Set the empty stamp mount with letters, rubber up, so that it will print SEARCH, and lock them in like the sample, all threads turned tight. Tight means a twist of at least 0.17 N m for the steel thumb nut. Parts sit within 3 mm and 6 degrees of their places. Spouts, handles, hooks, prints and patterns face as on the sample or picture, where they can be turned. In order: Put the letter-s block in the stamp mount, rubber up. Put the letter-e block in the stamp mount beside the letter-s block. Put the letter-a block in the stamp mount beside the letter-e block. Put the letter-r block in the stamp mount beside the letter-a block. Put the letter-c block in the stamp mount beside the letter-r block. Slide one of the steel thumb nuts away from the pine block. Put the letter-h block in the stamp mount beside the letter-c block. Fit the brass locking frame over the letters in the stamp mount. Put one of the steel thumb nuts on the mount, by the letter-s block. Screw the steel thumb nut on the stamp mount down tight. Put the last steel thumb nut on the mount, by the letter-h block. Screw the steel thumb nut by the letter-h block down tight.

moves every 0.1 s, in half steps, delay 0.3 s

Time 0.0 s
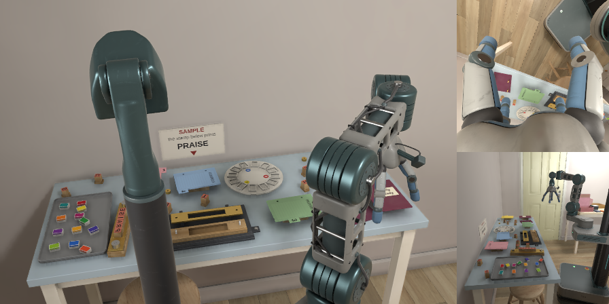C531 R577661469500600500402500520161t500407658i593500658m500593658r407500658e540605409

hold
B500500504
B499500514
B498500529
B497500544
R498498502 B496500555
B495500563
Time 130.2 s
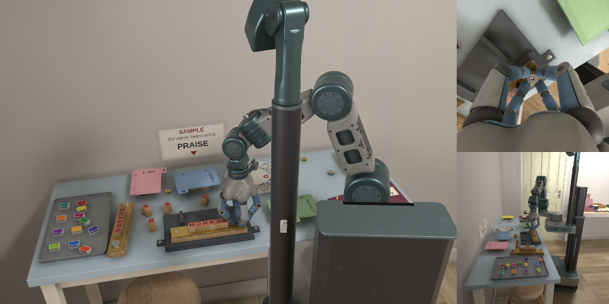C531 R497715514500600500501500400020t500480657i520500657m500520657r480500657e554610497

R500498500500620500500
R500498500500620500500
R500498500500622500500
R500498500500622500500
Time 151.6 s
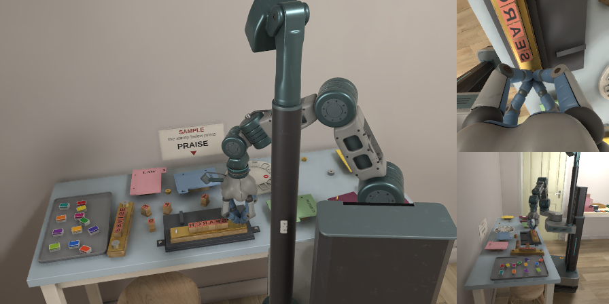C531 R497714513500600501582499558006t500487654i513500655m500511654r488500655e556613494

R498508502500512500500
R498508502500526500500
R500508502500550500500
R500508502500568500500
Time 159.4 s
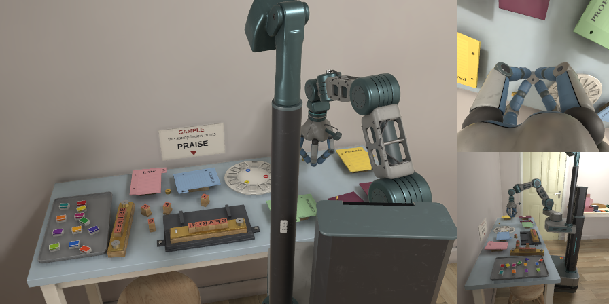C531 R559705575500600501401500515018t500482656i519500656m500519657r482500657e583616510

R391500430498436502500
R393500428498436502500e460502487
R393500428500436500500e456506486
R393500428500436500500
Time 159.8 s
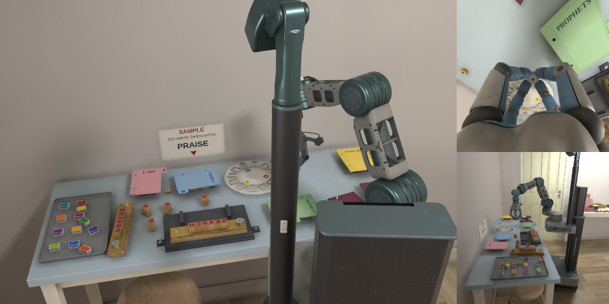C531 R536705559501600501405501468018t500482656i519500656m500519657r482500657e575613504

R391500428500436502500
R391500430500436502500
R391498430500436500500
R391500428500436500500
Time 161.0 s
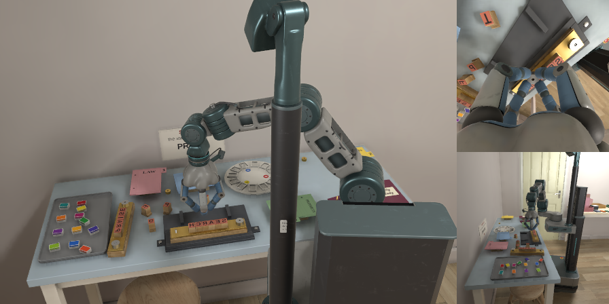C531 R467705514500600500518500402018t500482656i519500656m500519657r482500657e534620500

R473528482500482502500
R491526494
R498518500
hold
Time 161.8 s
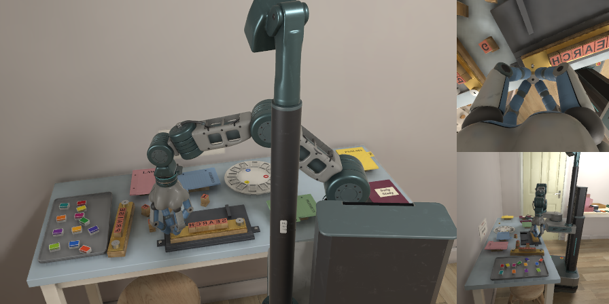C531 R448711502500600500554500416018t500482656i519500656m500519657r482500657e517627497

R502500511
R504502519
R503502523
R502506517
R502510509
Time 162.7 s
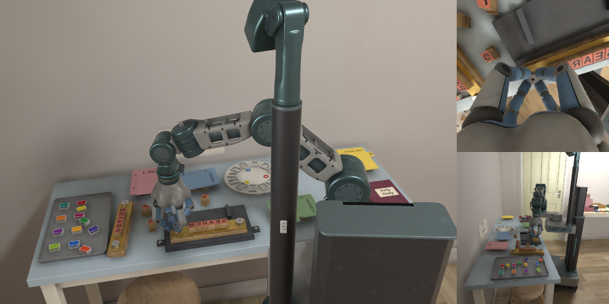C531 R449713506500600500554500416018t500482656i519500656m500519657r482500657e518627499

hold
R500510500
hold
Rt500507497i487499494m500486493r514499493
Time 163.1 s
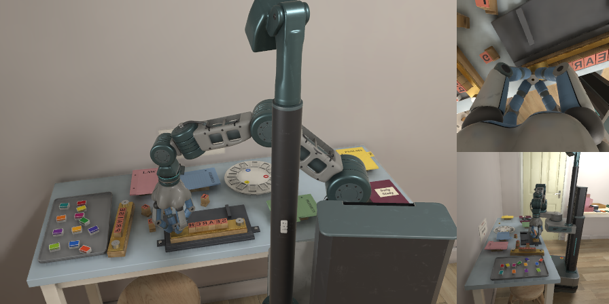C531 R449714506500600500554500416018t500482656i519500656m500519656r482500656e517628499

hold
hold
R502506502
R501504504
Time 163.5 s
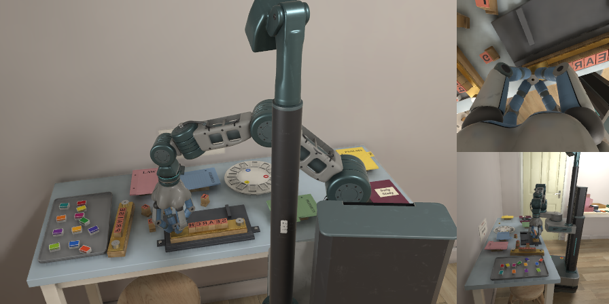C531 R449714506500600500554500416018t500482656i519500656m500518656r482500656e517628499

R499502504
hold
R497504497
R497504495
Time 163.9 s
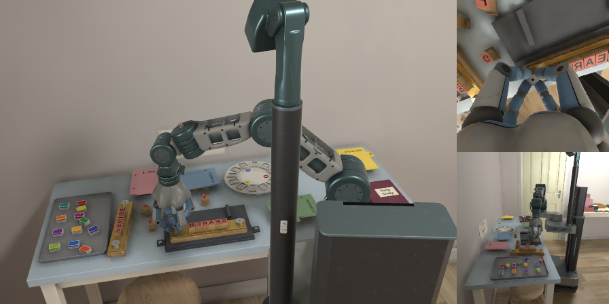C531 R449714507500600500554500416018t500482656i519500656m500518656r482500656e517628499

R499504496
R501504494
R503504495
R505504495
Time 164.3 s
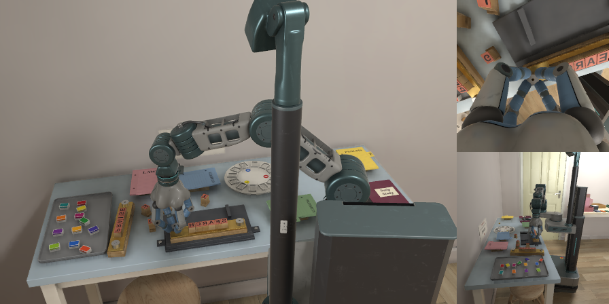C531 R448714506500600500554500416018t500482656i519500656m500518656r482500656e517628499

R507504497
R506502499i487499493r513499493
R503498503i487499493r513499493
R503498503i487499493r513499493
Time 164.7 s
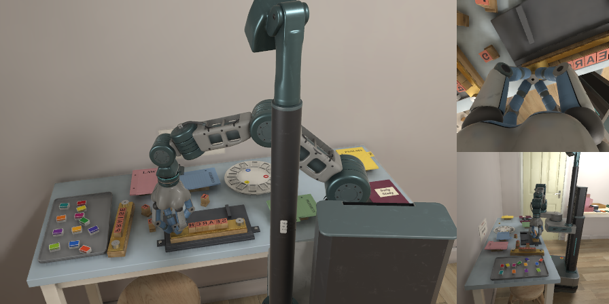C531 R449714505500600500554500416018t500481656i519500656m500518656r482500656e517628499

R503500505i487499494m501487494r514499493
R501500506i487499494m501487494r514499493
Ri487499494m501487494r514499493
R499500506i487499494r514499493
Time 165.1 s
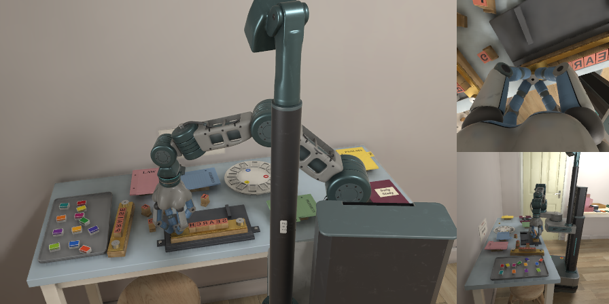C531 R449714506500600500554500416018t500481656i519500656m500518656r482500656e518628499

R497500503i487499493m501486493r514499493
R498500500i487499493m501486493r514499493
R498502500i487499493m501486493r514499493
R500504500i487499494m501486493r514499493
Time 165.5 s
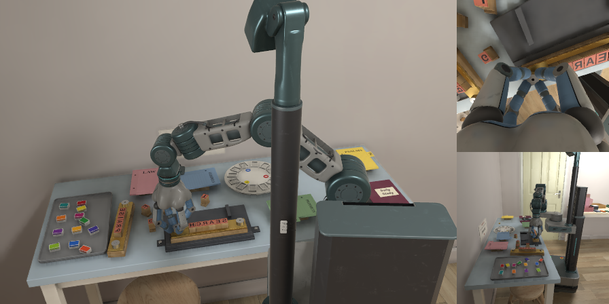C531 R449714506500600500554500416018t500482656i519500656m500519657r482500656e517628499

R500504500i487498494m501486493r514498493
R500504502i487498494m501486493r514498493
Ri487498493m501486493r514498493
R500502502i487498493m501486493r514498493
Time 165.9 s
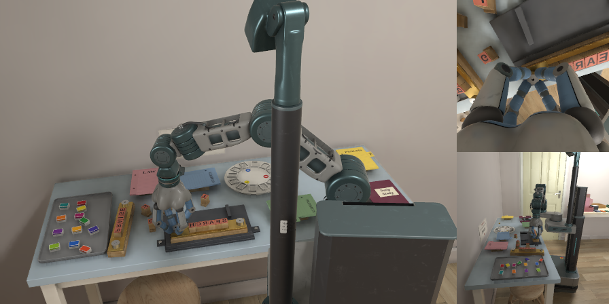C531 R449715506500600500554500416018t500482656i519500656m500519656r482500656e517628499

Ri487498493m501486493r514498493
Ri487498494m501486493r514498493
Ri487498494m501486493r514498493
R500498502500508500500i487498494m501486493r514498493
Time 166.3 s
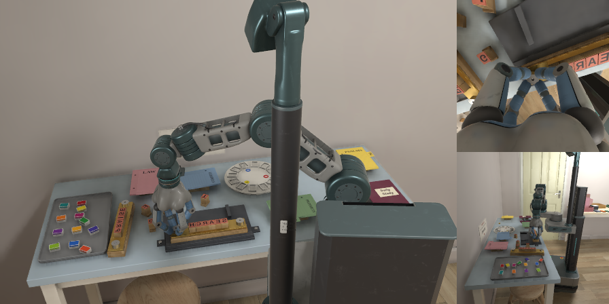C531 R449715506500600500554500416018t500482656i519500656m500519657r482500656e517628499

R500498502500520500500i487498493m501486493r514498493
R500498502500546500500i487498493m501486493r514498493
R500498502502580502500i487498493m501486493r514498493
R500498502502602502500i487498493m501486493r514498493
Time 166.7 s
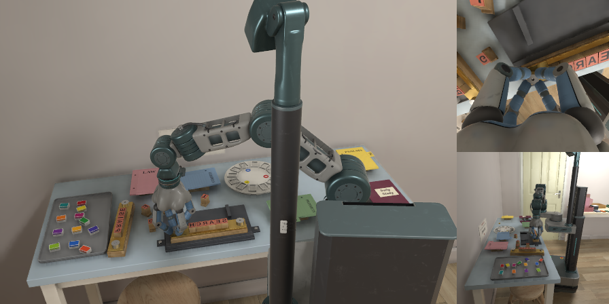C531 R449715506500600500550500414018t500482656i519500656m500519657r482500656e517628499

R500498502500612500500i487498493m501486493r514498493e504510499
R500498502498614500500i487498494m501486493r514498493
R500498502500614500500i487498493m501486493r514498493
R500498502500616500500i487498493m501486493r514498493
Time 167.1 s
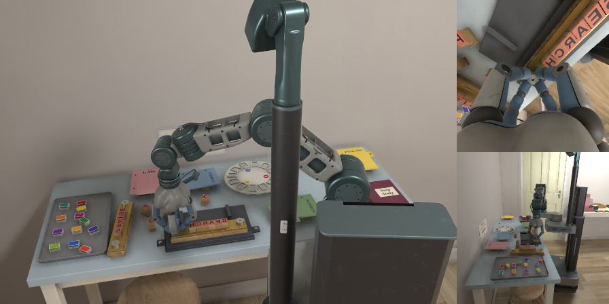C531 R449716506500600500494500400018t500482656i519500656m500519657r482500656e517628499

R500498502500616500500i487498493m501486493r513498493
R500498502500614500500i487498493m501486493r513498493
R500498502500614500500i487498494m501486493r513498494e500508500
R500498502500616502500i486498494m501486493r513498494
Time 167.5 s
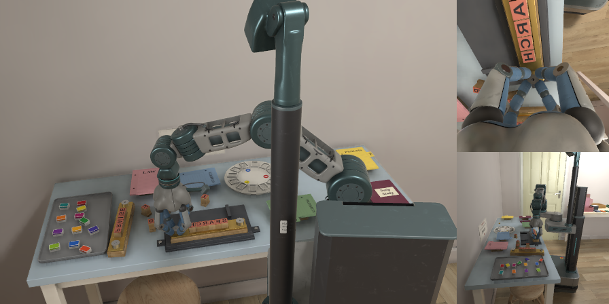C531 R449716506500600500416500446018t500482656i519500656m500519656r482500656e517629499

R500498502500616502500i486498493m501486493r513498493
R498498502500614500500i486498493m501486493r513498493
R498498502500614500500t500507497i486498493m501486493r513498493
R500498502500616500500i486498493m501487493r513498493
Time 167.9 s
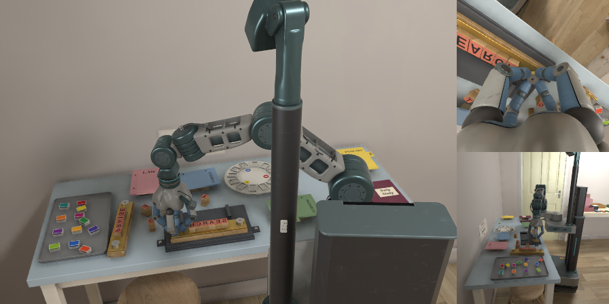C531 R449716506500600500401500515018t500482656i519500657m500519656r482500656e518629499

R500498502500616502500i487498493m501487493r513498493e504502501
R500498502500614502500i487498493m501487493r513498493
R500498502500614500500i487498493m501487493r513498493
R498498502500616500500i487498493m501487493r513498493
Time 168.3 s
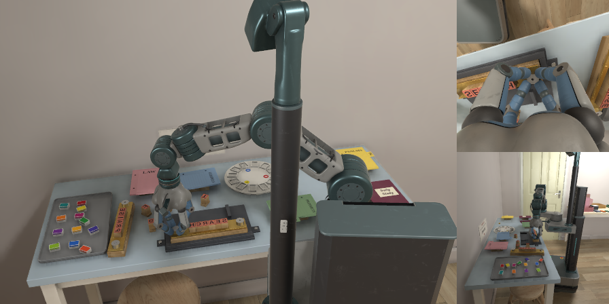C531 R449716506500600500444500583018t500481656i519500656m500518656r482500656e517629499

R498498502502616500500i487498494m501487494r514498494e503502497
R500498502502614500500i487498494m501487493r514498493
R500498502500612502500i487498494m501487493r514498493
R500498502500594502500i487498494r514498493
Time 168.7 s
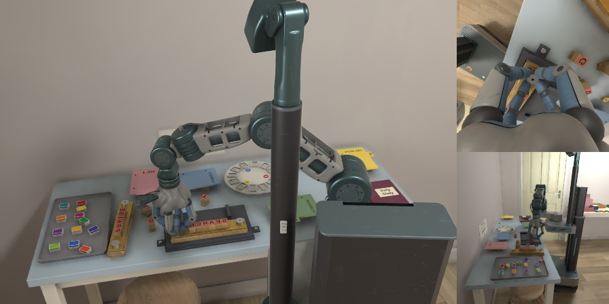C531 R449716506500600500524500597018t500481656i518500656m500518656r481500656e517629499

R500498502500564500500i487498494r514498493
R498498502500536500500i487498494m501487494r514498493
Ri487498494m501487494r514498493
Ri487498494r514498493
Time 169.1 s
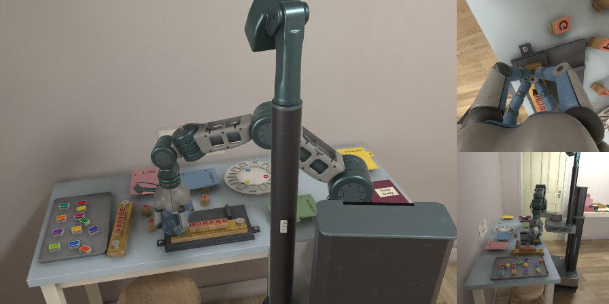C531 R449716506500600500582500558018t500481656i518500656m500518656r481500657e518629498

Ri487498493m501486493r514498493
Ri487498493m501486493r514498493
R500498502500498500500t500505498i490498495m501490495r511498495
R500496502500488500500t500502499i497499498m500497498r504499498
R500492502500470500500t500499500i501500500m500501500r499500500
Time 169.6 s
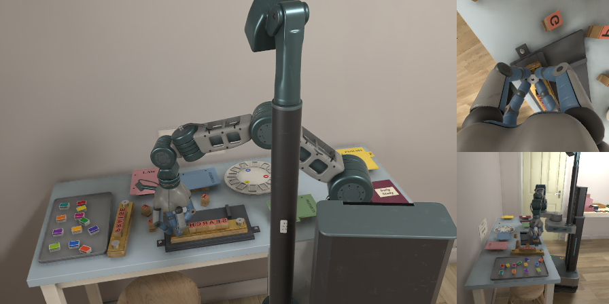C531 R449716506500600500587500549018t500482656i518500656m500519657r481500657e517629499

R500486502500436500500t500497500i503500500m500503500r497500500e506500499
R500484502500404500500e506502499
R500488500500388500500
R500496500500384500500t500498500i502500500m500502500r498500500
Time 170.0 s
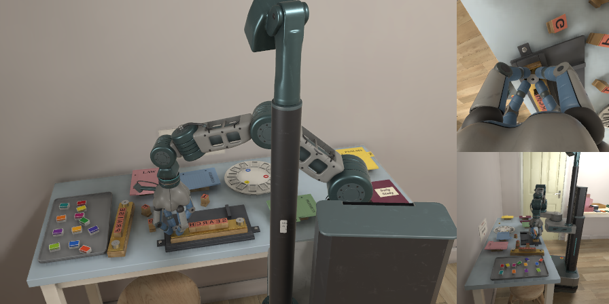C531 R449715506500600500578500562021t500480657i520500657m500520657r480500657e517629499

R500500500500384500500i502500501
R500500500500384500500t500498501i502500501m500502501
R500500498500384500500r499500501
R500500498500384500500i501500500e502506498
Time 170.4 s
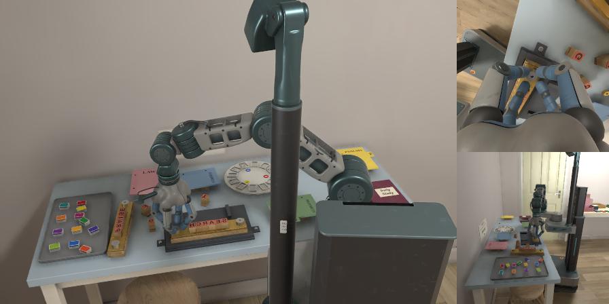C531 R449713506500600500509500600026t500478657i522500657m500522657r478500657e518629499

R500500500500384500500r499500500
R500500500500384500500
R500500500500382500500
R500498500500382500500
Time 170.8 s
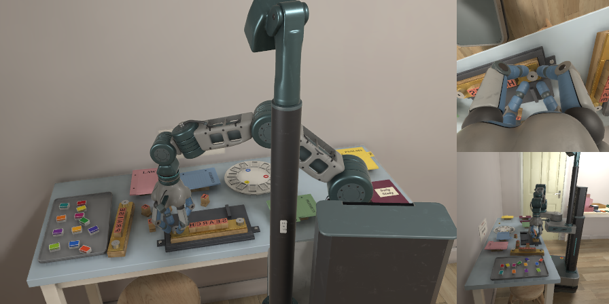C531 R449713506500600500431500573029t500476658i524500657m500524658r476500658e518628499

R500498500500384500500
R500500500502384500500
R500500500502384500500
R500500498500384498500e498506498
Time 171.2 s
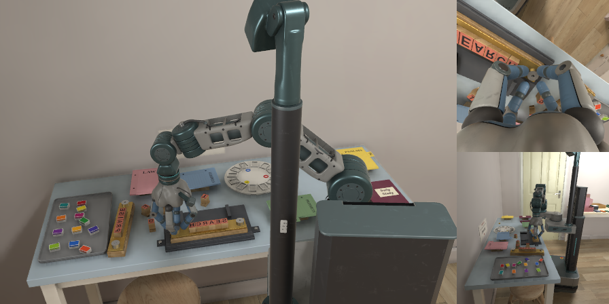C531 R449713506500600500400500496029t500476658i524500657m500524658r476500657e518628499

R500500500500384498500
R500500500500384500500
R500500500500384500500
R500500500500382500500
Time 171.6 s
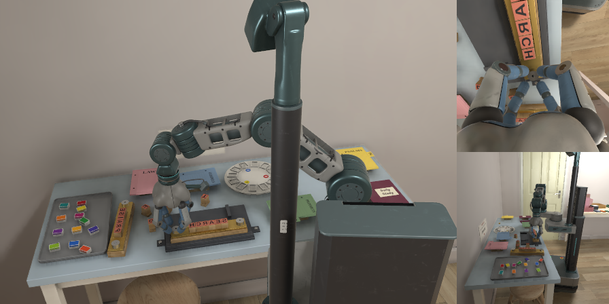C531 R449713506500600500437500422029t500476658i524500657m500524658r476500657e518628499

R500502500500382500500
R502504500500384500500e502504498
R502508498500386500500
R500510500500394500500
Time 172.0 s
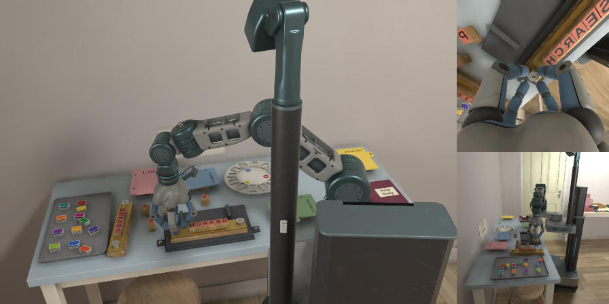C531 R448713506500600500518500402029t500476658i524500657m500524658r476500657e517628499

R498510500500420500500
R500508500500450500500
R502502500500476502500
hold
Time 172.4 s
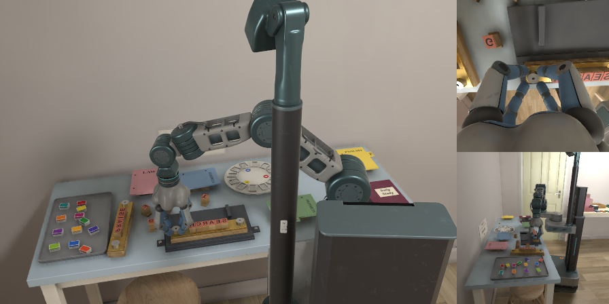C531 R449715506500600500582500443029t500476658i524500657m500524658r476500657e517628499

hold
hold
R500500498500514500500t500505500i496500500m500495500r504500500
R500500498500534500500
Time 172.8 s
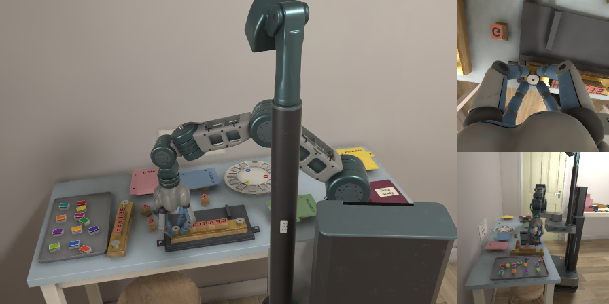C531 R449715506500600500590500457029t500476658i524500657m500524658r476500657e517628499

R500500498500566500500i496500500m500495500r504500500
R500500500500594500500t500502499i498500499m500497498r502500499e502508498
R500500500500610500500t500504497i493500496m500492496r506500497
R500500500500616500500t500507496i488500494m500488494r510500495
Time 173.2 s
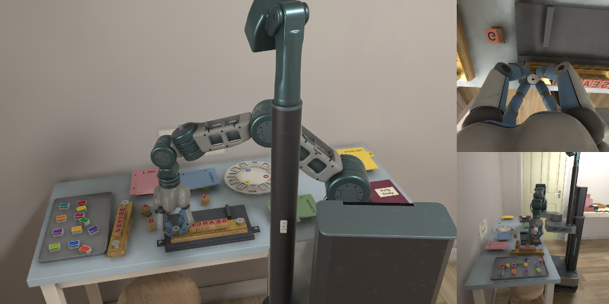C531 R449715506500600500582500442022t500480658i521500657m500521658r479500657e517628499

R498500500500616500500t500507496m500488493r511500494
R500498500500616500500m500488494r509500495
R500498500500618500500
R500498500500618500500m500489495e498504500
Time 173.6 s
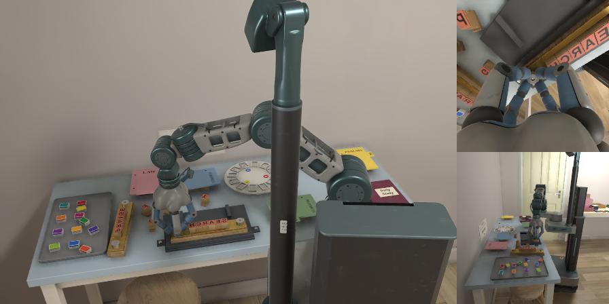C531 R449716506500600500505500400018t500482656i519500656m500519657r482500656e517629499

R500498500500616500500
R500498500500616500500
R500498500500616500500
R500496500500616500500e504506499
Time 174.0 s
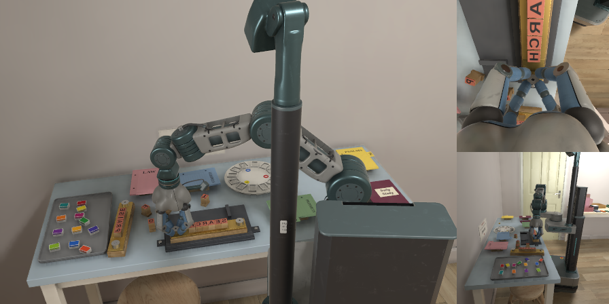C531 R449716506500600500435500424018t500482656i519500656m500519656r482500656e517629498

R500498500500616502500
R500498500500618502500
R500498500500618500500
R500498500500616500500
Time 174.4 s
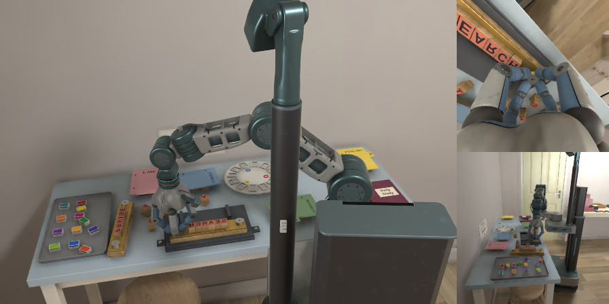C531 R449716506500600500400500508018t500482656i519500656m500519657r482500656e517630498

R500498500500616500500
R500498500500616500500e500506500
R500498500500618500500
R502496500500618502500
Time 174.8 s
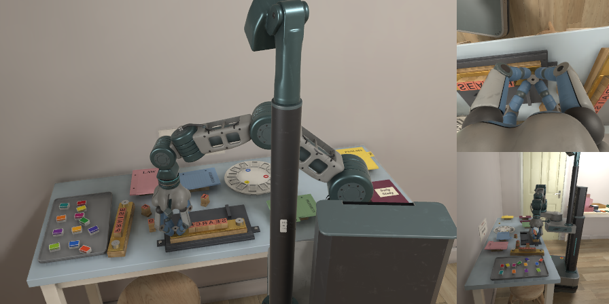C531 R449716506500600500433500574018t500482656i519500656m500519657r482500656e517629498

R502496500500616502500
R502498500500616500500
R500498500500614500500e498504500
R500498500500608500500
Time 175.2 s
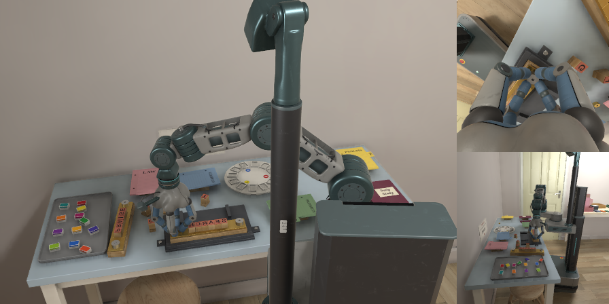C531 R449716506500600500512500599018t500482656i519500656m500519657r481500656e517630498

R502498500500580500500
R500498500500550500500
R500498500500524500500
Rt500504499i492500496m500491496r507500497
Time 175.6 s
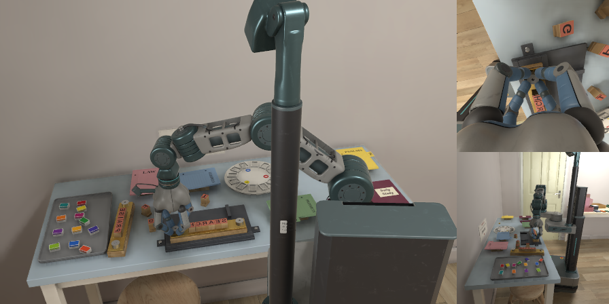C531 R449716506500600500579500561018t500482656i519500656m500519657r481500656e517630498

Rt500503499i494500497m500493497r505500498
hold
hold
hold
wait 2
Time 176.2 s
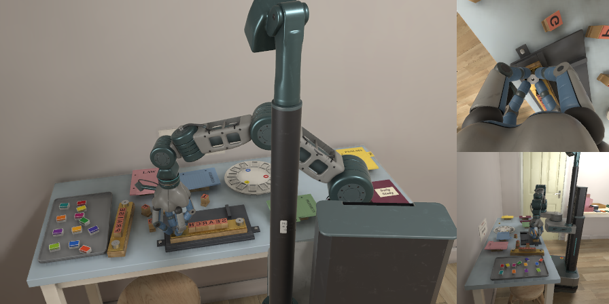C531 R449716506500600500588500548019t500481656i519500656m500519657r481500656e517630498

hold
R502494500500486500500t500502499i497500498m500496498r503500498
R502490500500468500500t500499500i499500500m500499500r499500500
R500486500500436500500t500498500i502500500m500502500r498500500
R500486500500406500500t500498500i502500500m500502500r498500500e504500499
R500490500500388500500t500498500m500503500r499500500
R500496500500384500500t500498500i502500500m500503500r498500500
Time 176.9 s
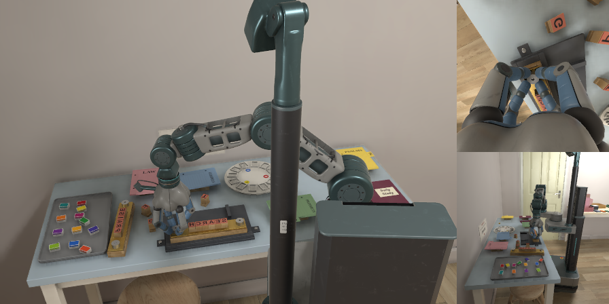C531 R449715506500600500582500558020t500481657i520500656m500520657r480500656e518629498

R500500500500384500500t500498501i502500501r498500501
R500500500500384500500t500498501i502500501m500502500r498500501
R500498500500384500500i502500501r498500501
R500500500500384500500e500504500
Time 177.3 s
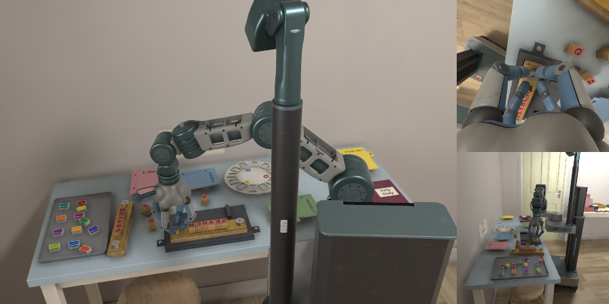C531 R449713506500600500520500598025t500478657i522500656m500522657r479500656e518629498

R500500500500382500500
R502500498500382500500
R500500498500384500500
R500500500502384498500
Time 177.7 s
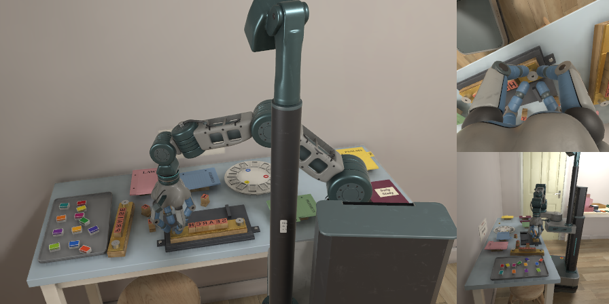C531 R449713506500600500432500573029t500476658i524500657m500524657r476500657e518629499

R500500500502384500500
R500500500500384500500e500504500
R502500500500384498500
R500500500500384498500
